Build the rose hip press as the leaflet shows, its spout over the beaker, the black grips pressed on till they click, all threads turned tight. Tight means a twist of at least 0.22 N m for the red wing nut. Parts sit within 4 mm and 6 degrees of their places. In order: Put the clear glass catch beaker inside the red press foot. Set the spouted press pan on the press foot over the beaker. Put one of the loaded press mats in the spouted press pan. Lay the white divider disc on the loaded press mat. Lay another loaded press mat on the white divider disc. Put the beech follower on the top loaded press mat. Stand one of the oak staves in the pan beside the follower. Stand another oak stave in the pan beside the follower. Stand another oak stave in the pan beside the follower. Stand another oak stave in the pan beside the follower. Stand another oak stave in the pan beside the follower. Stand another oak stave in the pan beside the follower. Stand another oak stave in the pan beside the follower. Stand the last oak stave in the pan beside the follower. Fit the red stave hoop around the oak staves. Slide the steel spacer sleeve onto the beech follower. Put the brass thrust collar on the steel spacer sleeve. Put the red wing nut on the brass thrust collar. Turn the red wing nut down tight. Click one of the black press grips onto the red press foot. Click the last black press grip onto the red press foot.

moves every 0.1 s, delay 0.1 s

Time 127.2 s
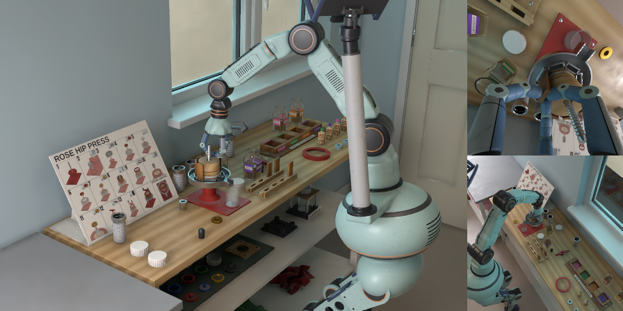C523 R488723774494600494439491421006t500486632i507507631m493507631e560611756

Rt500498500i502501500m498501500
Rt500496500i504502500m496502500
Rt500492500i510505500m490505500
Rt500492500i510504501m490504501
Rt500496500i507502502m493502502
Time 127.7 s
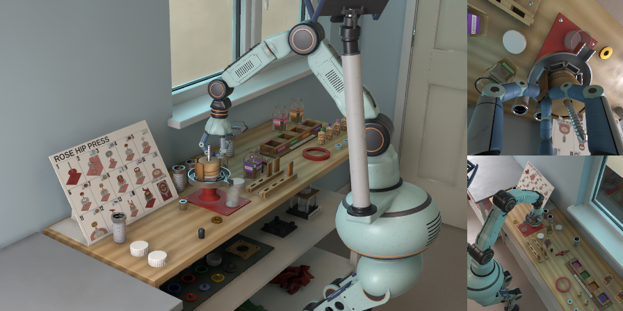C523 R488723774494600494439491421015t500482632i511509631m489509631e560611756

Ri504501502
R502493501500502499500i503500502m498500501
R506480504500507499500i503501502m498500501
R517478511500517500500
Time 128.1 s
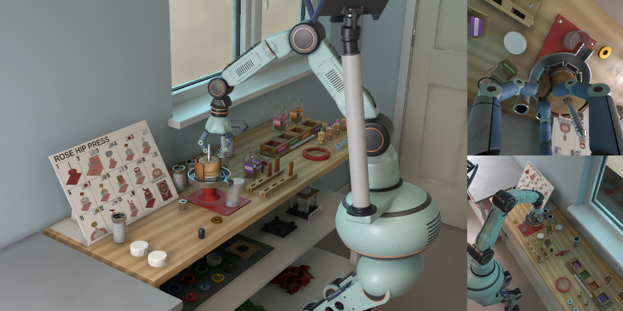C523 R489721774495600494437492423027t500478632i519511632m482511632e561610756

R533488520500529500500i501500500
R543501526500536499500i500500499
R545511527500539499500
R545516527500539499500
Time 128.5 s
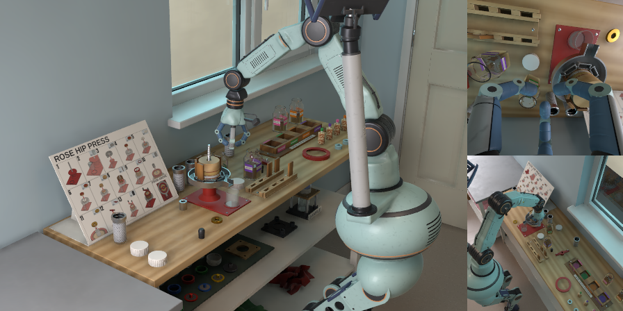C523 R503717784493600497409492459028t500478632i520511633m481511632e571604756

R545518527500538499500
R545520527500539499500
R544522527500539498500
R541528525500537498500
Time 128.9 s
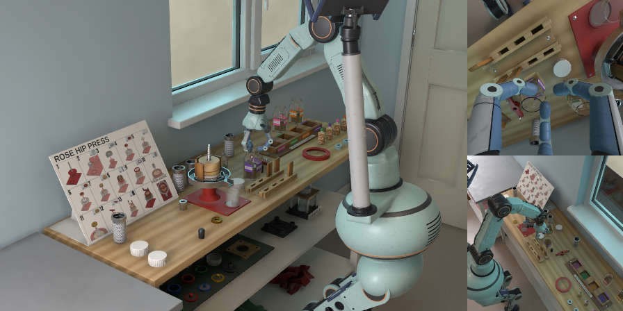C523 R523726796493600501402493517028t500478632i519511632m481511633e577602759

R535535522500534499500
R525536515500526499500
R512532507501514499500
R502522502501505499500
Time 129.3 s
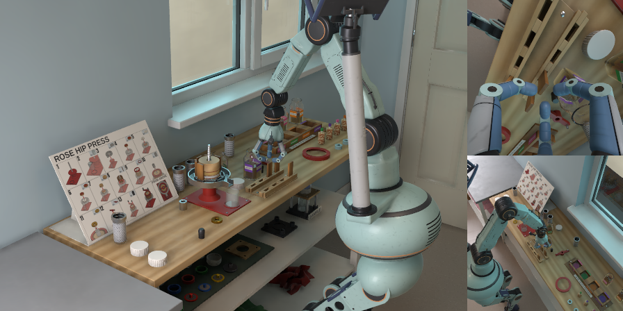C523 R536739804495600502418495556028t500478632i519511632m481511633e576605767

R500510500
hold
hold
hold
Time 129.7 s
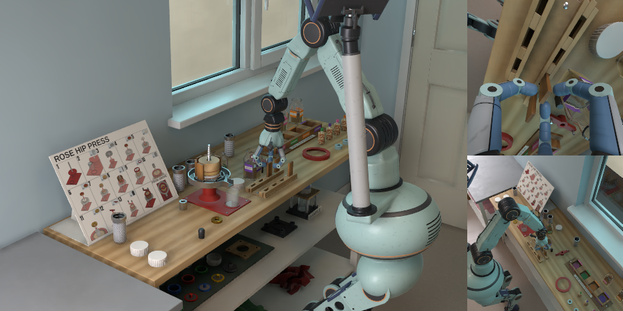C523 R537745805496600503420495560028t500478632i519511632m481511633e573608770

Rt500505500i496498500m504498500
hold
Rm504498500
Rt500504500i496498500m504498500
Ri496498500m504498500
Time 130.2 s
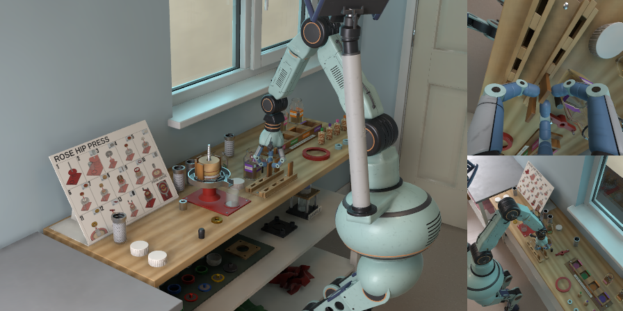C523 R537745804496600503420495560020t500482632i516509632m484509633e573608770

Rt500503500i496498500m504497500
Rt500504500i496498500m504497500
Rt500499500i496497500m502499500
Rt500500499i500499500
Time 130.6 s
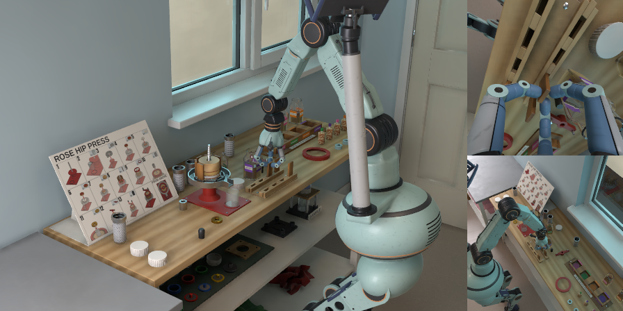C523 R537744804496600503420495560012t500486633i512508632m488507633e573608770

Rt500502498i499498498m503498497
Rt500505497i497498497m506496496
Rt500506497i494497496m507495495
R500494500m505496496
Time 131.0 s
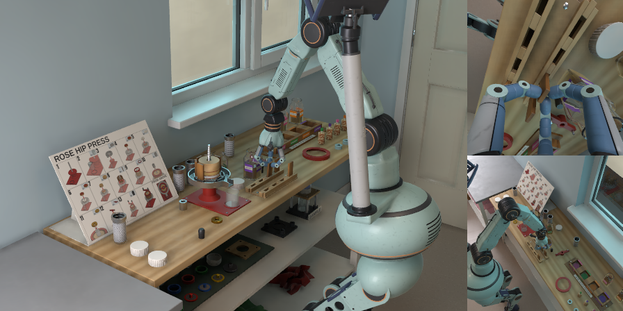C523 R537745804496600503420495560009t500486632i511506632m490506632e573608770

R500484500t500506497i496496497m503495497
R494475495500497500500i498496498
R484469486500491501500
R474468478500486501500i499496498m502494498
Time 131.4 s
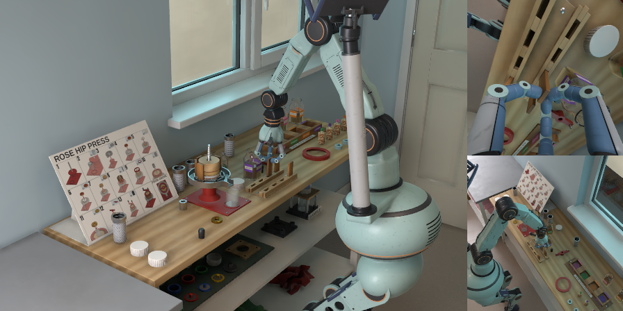C523 R536738804496600503419494558006t500486632i508506630m493506631e576605766

R467471472500483500500
R464475469499482500500
R462475468499482501500
R462477468500482501500
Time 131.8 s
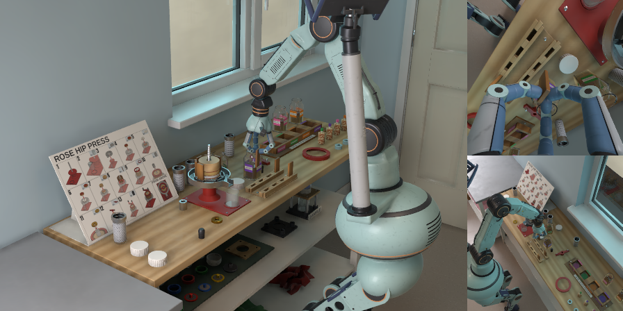C523 R522725792494600502407494537006t500486632i508506631m493506631e578601757

R462477467500481501500i499495498m501494497
R461478467500481502500
R461479467499482502500
R465489470499483501500i497497497m504496496
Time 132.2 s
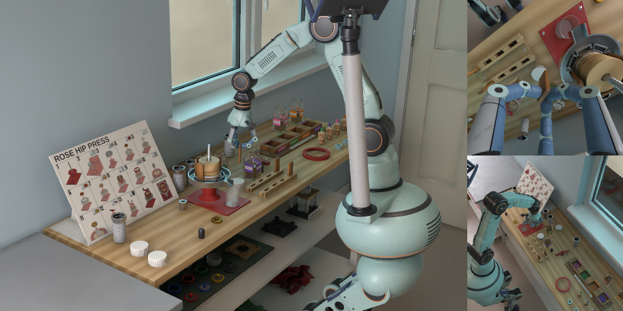C523 R505715777492600501401492510006t500486632i508506631m493506631e576600752

R472507477500486501500
R481518485500491501500
R492523493
R499519499
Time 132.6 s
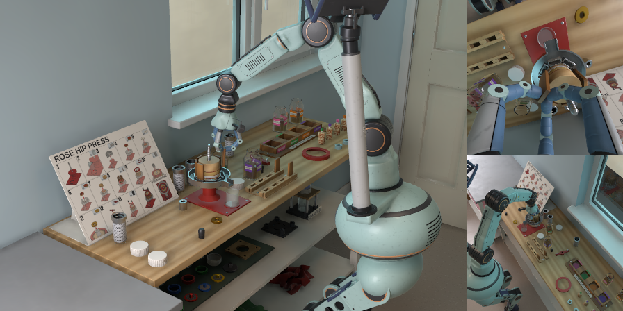C523 R493716767491600499401491489006t500486632i507507630m494506631e568604750

R501509501
hold
hold
R500500500
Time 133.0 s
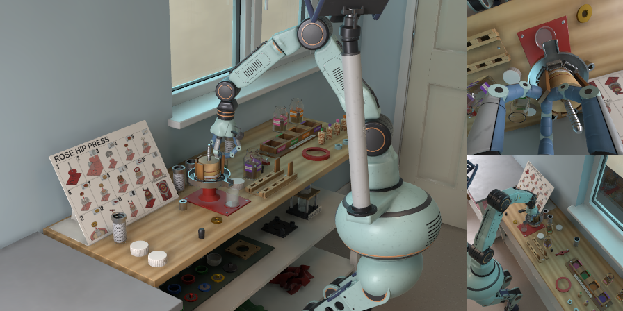C523 R493721766491600499401491488006t500486632i507507630m494506631e566606751

R500501500501499500500
R500502501502498500500
R500503502502498500500
R500503501
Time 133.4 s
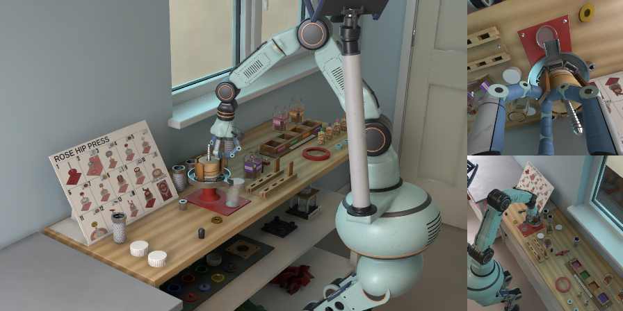C523 R493721767491600501401491486006t500486632i507507630m494506631e566606751

R500503500i497496497m502495497
R499504500
hold
R500501500
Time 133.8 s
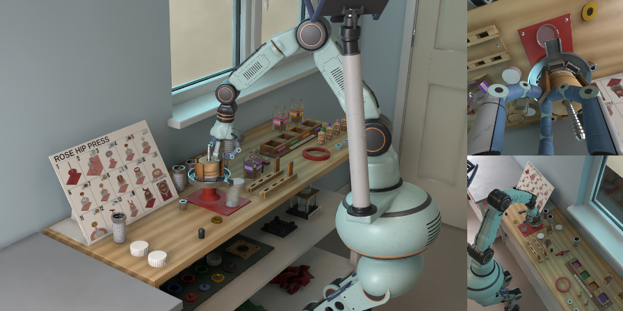C523 R492723767491600501401491486006t500486632i507507630m494506631e565606751

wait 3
Rt500503499i499498499m502498499
Rt500500501i499500500m501500500
Rt500498500i502501500m498501500
Rt500496500i504502500m496502500
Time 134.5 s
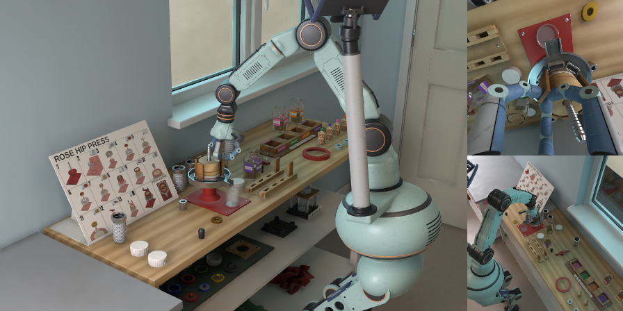C523 R492723767491600501401491486006t500486633i507507631m494507631e565606751

Rt500491500i510504500m489505500
Rt500491499i510504501m489504501
Rt500496500i507503502
Ri504501502
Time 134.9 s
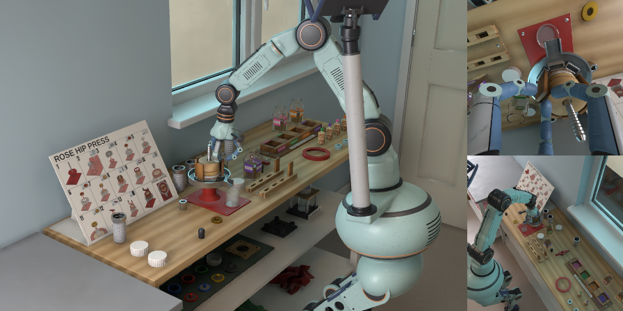C523 R492723767491600501401491486023t500478633i515510631m485510631e565606751

Rm498500501
Ri503500502
R503496502500501500500
R509487505500503500500i503501502
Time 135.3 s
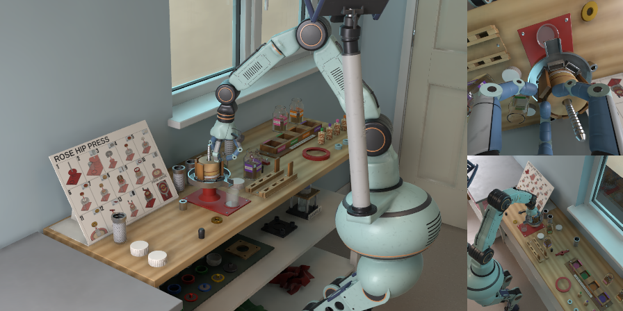C523 R492723767491600501401491486027t500478633i517511632m481511632e565606751

R520487512500507500500
R535497521499512499500i500500499
R544507527498516498500i499500499
R547512529499516498500
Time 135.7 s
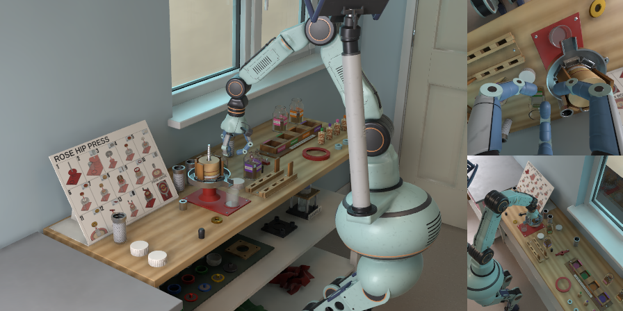C523 R504720774492600501400492500029t500478633i520511633m481511633e572602752

R548514529499516498500
R547515529499517498500
R547515529499517498500
R547515529499516497500
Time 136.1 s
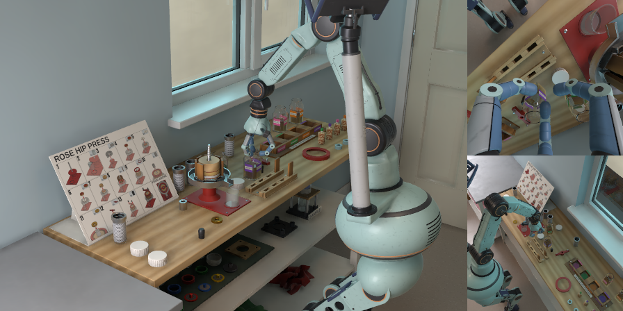C523 R522725785494600501403494522028t500478633i519511632m481511633e579600755

R547516529499516497500
R546517529500516497500
R544519527500516497500
R540522524500514497500
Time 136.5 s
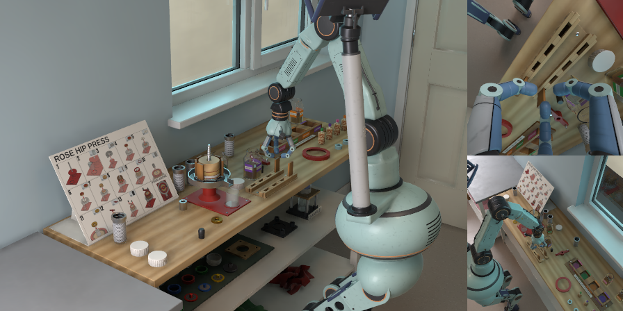C523 R546733800498600500413498549028t500478633i519511632m481511633e582600761

R529524518500511498500
R514524509
R504518502501502499500
R501508500
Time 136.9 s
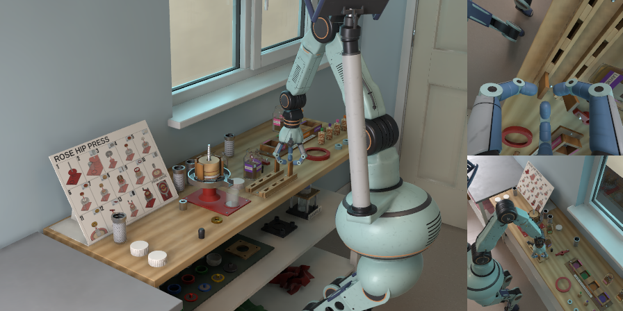C523 R556742806499600499419500559028t500478633i519511632m481511633e581604770

hold
hold
hold
Rt500505500i496497500m504497500
hold
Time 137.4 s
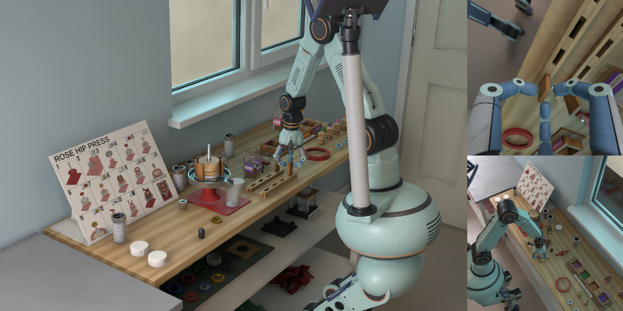C523 R556744806500600500420500560028t500478633i519511632m481511633e580605771

Rt500505500i496498500m504497500
Rt500504500i496498500m505498500
Rt500504500i496498500m505498500
Rt500504500i496498500m505498500
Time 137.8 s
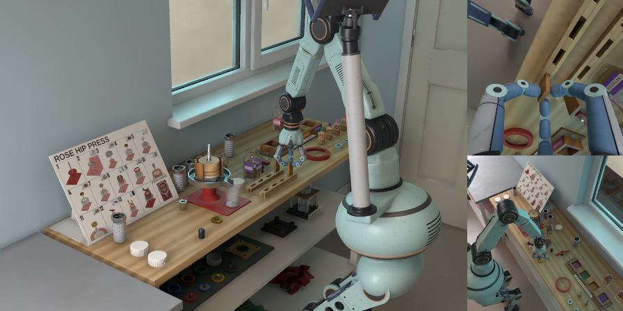C523 R556744806500600500420500560017t500483633i515509633m485508633e580605771

Rt500504500i496497500m504497500
Rt500500499i499499499m501499499
Rt500502498i498498498m503498497
Rt500504496i495497496m505496495
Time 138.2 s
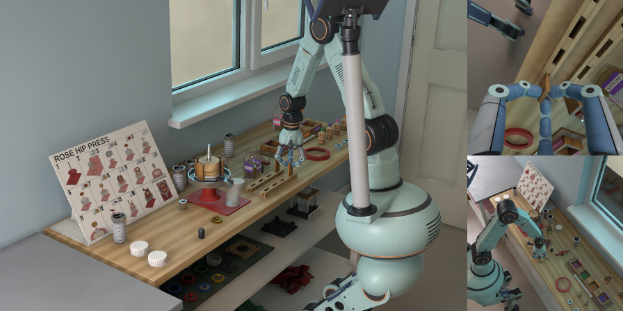C523 R556744806500600500420500560011t500486633i511507633m489507633e580605771

Rt500506496i494496495m506495495
Rm504496497
R500494500t500506497i497496498m503495498
R500483500i499496499
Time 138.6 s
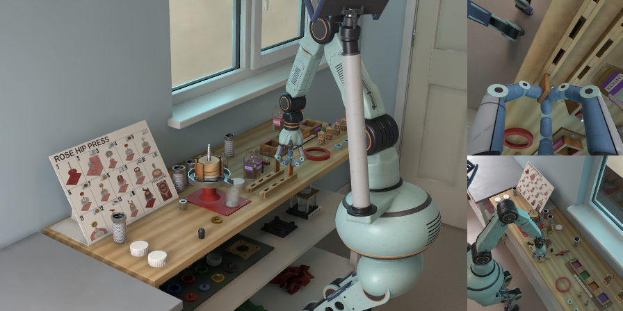C523 R556744806500600500420500560006t500486632i508506630m493506631e580605771

R497470498m502495498
R493458494
R484454488500500501500i497496497m504496497
R473459480
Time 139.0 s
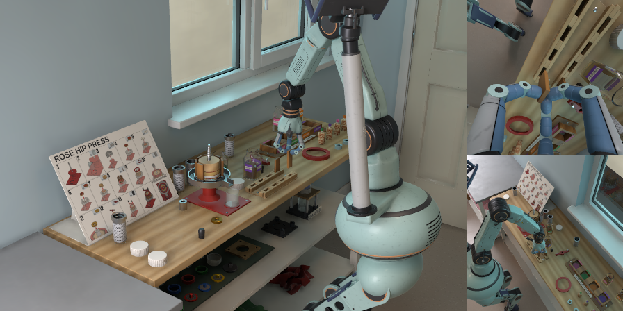C523 R554729805500600501420499560006t500486632i508506631m493506631e586599763

R463467474501500501500
R457476470501501501500
R455482468500501501500
R454485467500500502500
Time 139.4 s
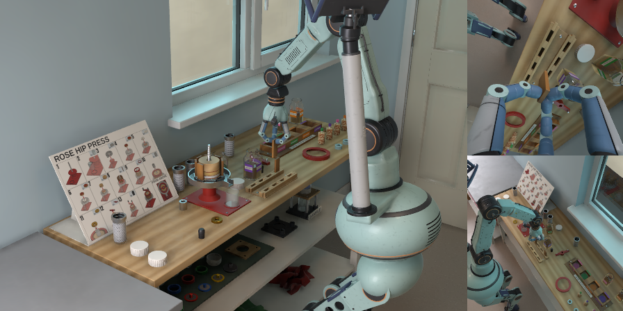C523 R537716792498600502421497561006t500486632i508506631m494506631e590595752

R454487467501500502500
R453487466501501502500
R453487467
R453488467500500502500
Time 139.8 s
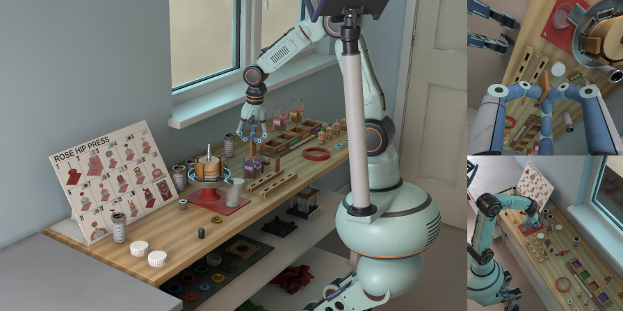C523 R517709778496600504421495561006t500486632i508506630m494506631e586596749

R453491467500500502500
R453494466500500502500
R459507471501501502500m502495497
R470526479
